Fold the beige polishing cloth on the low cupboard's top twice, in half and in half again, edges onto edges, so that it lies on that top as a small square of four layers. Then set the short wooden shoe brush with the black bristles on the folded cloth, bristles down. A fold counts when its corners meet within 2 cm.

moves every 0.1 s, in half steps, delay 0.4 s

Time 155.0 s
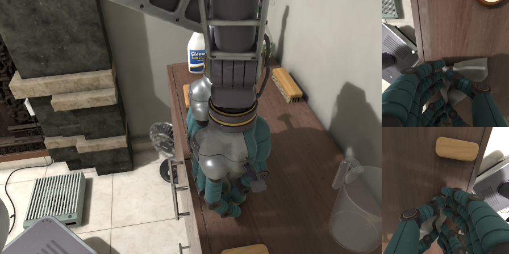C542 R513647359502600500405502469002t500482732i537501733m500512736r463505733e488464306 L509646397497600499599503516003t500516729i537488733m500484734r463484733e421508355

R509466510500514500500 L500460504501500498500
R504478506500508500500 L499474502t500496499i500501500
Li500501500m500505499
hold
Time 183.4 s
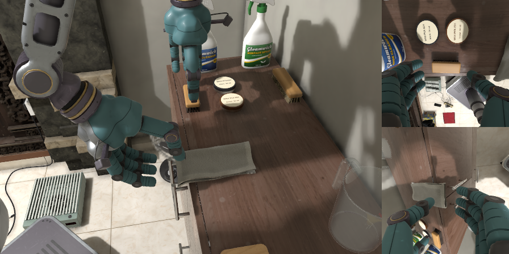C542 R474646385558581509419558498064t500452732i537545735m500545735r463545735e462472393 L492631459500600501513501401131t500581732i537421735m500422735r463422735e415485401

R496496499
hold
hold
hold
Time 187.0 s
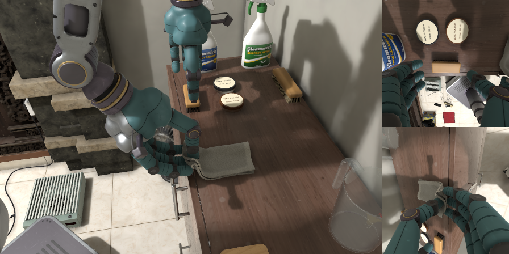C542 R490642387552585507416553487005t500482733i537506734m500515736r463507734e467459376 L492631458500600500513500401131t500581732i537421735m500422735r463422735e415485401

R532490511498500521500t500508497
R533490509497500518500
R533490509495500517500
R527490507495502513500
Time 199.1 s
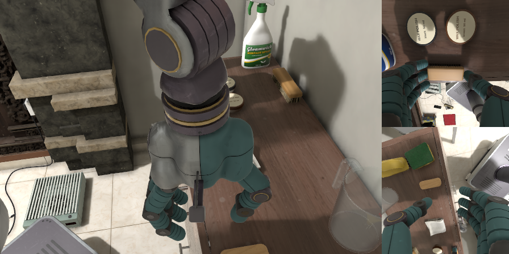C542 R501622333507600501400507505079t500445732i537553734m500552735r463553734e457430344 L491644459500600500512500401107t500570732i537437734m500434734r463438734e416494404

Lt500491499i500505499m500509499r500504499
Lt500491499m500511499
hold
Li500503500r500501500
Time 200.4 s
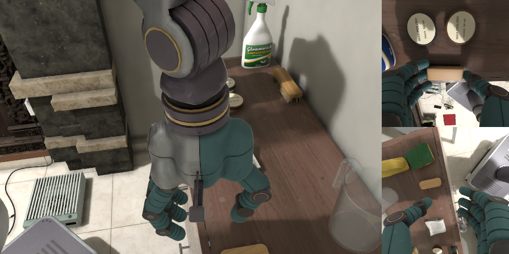C542 R501622333507600501400507505079t500445732i537553734m500552735r463553734e457430344 L491644459500600500512500401105t500567732i537440734m500434735r463444734e416494404

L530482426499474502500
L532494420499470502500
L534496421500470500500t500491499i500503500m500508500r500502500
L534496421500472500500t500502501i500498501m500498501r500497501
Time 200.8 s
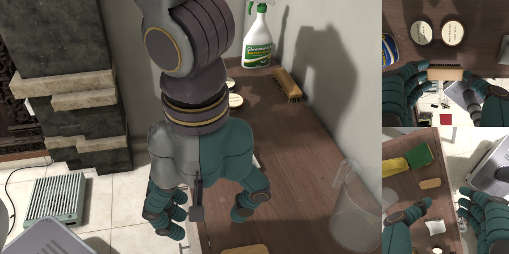C542 R501622333507600501400507505079t500445732i537553734m500552735r463553734e457430344 L494632452501600500518500402105t500567732i537440734m500434735r463444734e416486398

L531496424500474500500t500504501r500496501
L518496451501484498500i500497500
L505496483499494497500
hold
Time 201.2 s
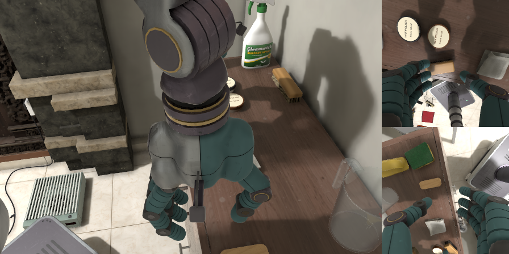C542 R501622333507600501400507505079t500445732i537553734m500552735r463553734e457430344 L502631435500600500540500408085t500558731i537444734m500444734r463444734e418488386

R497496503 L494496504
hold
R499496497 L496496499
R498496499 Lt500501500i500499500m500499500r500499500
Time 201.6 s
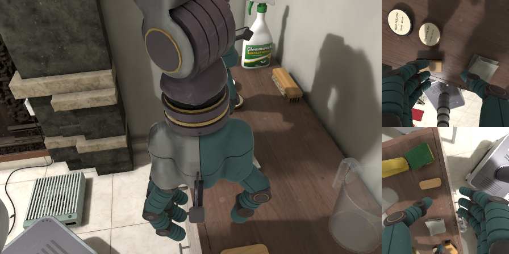C542 R501622333507600501400507505079t500445732i537553734m500552735r463553734e457430344 L506631426500600501550501413093t500562732i537441735m500441735r463441735e419490378

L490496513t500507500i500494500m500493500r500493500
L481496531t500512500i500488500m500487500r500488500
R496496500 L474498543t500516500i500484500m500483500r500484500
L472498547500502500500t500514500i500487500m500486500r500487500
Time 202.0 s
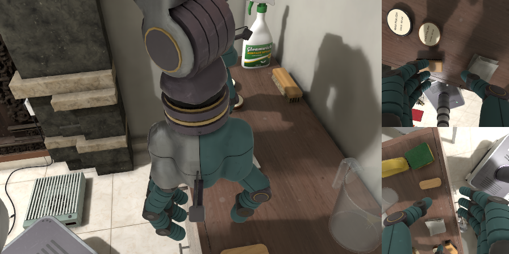C542 R501622333507600501400507505079t500445732i537553734m500552735r463553734e457430344 L505631427500600500549500413093t500562732i537440735m500441735r463441735e419489379

L472500547i500492500
L475504546
L479518535
L489528517
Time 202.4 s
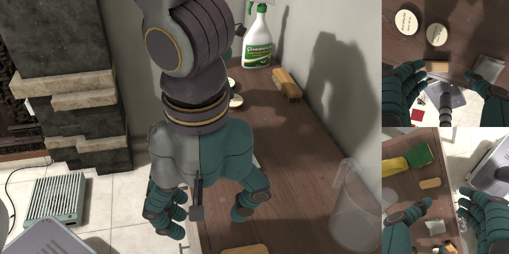C542 R501622333507600501400507505079t500445732i537553734m500552735r463553734e457430344 L502632432500600500549500413115t500572732i537429735m500429735r463429735e418488382

L494524504
hold
L498496499
hold
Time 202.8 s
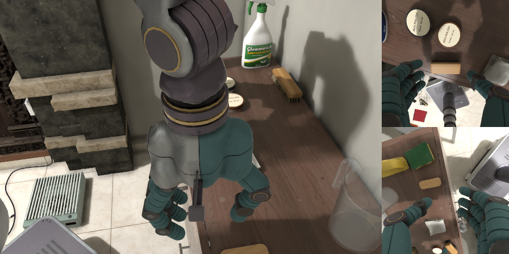C542 R501622333507600501400507505079t500445732i537553734m500552735r463553734e457430344 L498635442500600500548499412132t500581732i537422735m500421735r463422735e418488389

L496496500
L496498500
L498504499
L498508499500502500500
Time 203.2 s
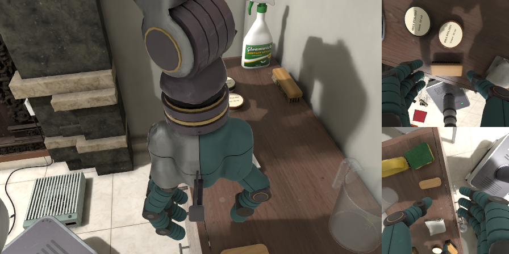C542 R501622333507600501400507505079t500445732i537553734m500552735r463553734e457430344 L498638442500600500548500412132t500581732i537422735m500421735r463422735e418490389

L496508500
L496506500
L496508500
L496508499
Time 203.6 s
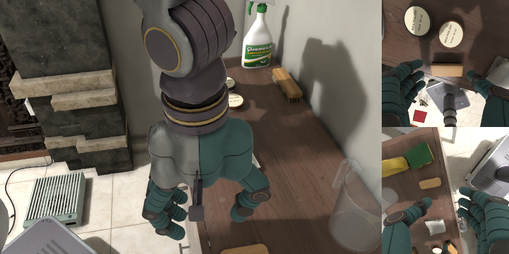C542 R501622333507600501400507505079t500445732i537553734m500552735r463553734e457430344 L497638442500600500548500412132t500581732i537422735m500421735r463422735e418491389

L496508499
L498508499
L497508501
L497506501
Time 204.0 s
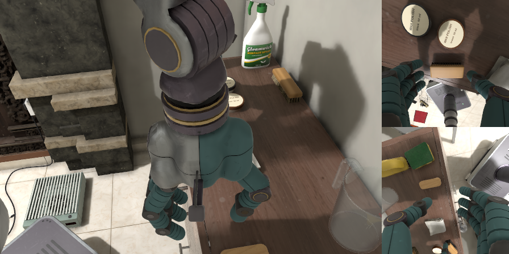C542 R501622333507600501400507505079t500445732i537553734m500552735r463553734e457430344 L497641443500600500547500412132t500581732i537422735m500421735r463422735e419493390

L497506501
L496506499
L496504499
hold
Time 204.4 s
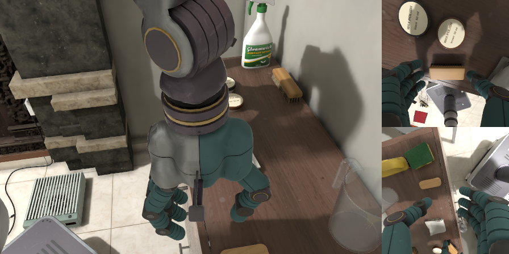C542 R501622333507600501400507505079t500445732i537553734m500552735r463553734e457430344 L497643442500600500548500412132t500581732i537422735m500421735r463422735e419495390

hold
Lt500497500i500501500r500501500
Lt500491500i500506500m500506500r500506500
Lt500487500i500512500m500511500r500511500
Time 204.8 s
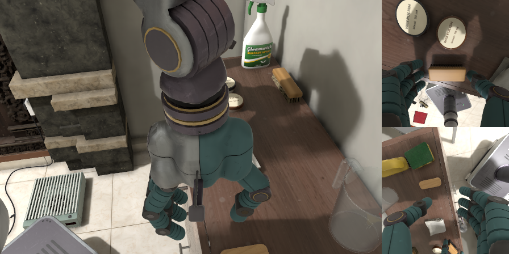C542 R501622333507600501400507505079t500445732i537553734m500552735r463553734e457430344 L497646442500600500548500412132t500581732i537422735m500421735r463422735e419496391

Lt500490500i500512500m500511500r500511500
Li500512500m500511500r500512500
Lt500497500i500505500m500511500r500510500
Lt500500499i500505500m500500499r500505500
Li500501500m500500499r500500499
Lt500495500i500502500m500502500r500501500
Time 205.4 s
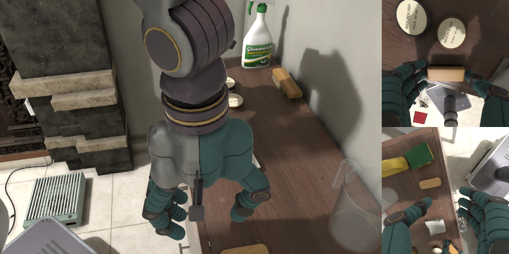C542 R501622333507600501400507505079t500445732i537553734m500552735r463553734e457430344 L497645442500600500548500412112t500571732i537432735m500430735r463431735e419496391

Lt500490500i500504500m500506500r500503500
Lt500488500i500505500m500507500r500505500
Lt500490499i500505499m500508499
Lt500488499i500507499m500512499r500505499
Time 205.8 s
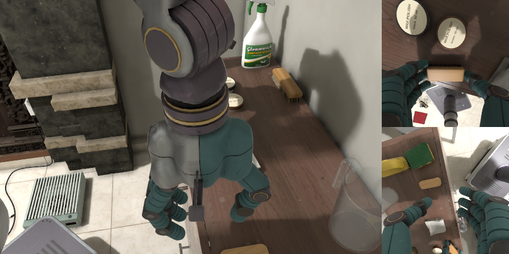C542 R501622333507600501400507505079t500445732i537553734m500552735r463553734e457430344 L497645442500600500548500412108t500570732i537438735m500433734r463439735e419496391

Lm500513499
Lt500488499m500514499r500504500
Lm500515499
hold
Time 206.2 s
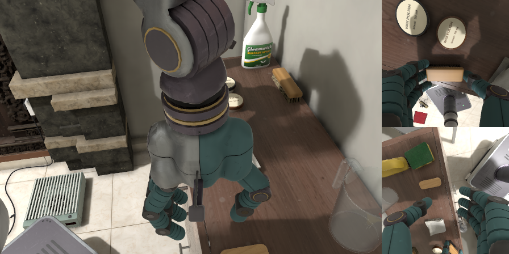C542 R501622333507600501400507505079t500445732i537553734m500552735r463553734e457430344 L497645442500600500548500412105t500566732i537441734m500433735r463443734e419496391

hold
L500476496
L503454488
L510436474500496500500e499480476
L517436457499492502500
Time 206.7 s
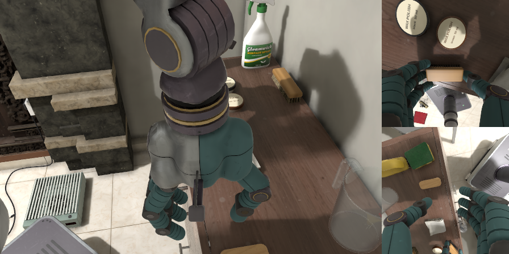C542 R501622333507600501400507505079t500445732i537553734m500552735r463553734e457430344 L497646442500600500548500412105t500566732i537445734m500433735r463448734e419496391

L527456440499486502500
L532480427500480500500
L532496420500478500500
L535494419500480500500
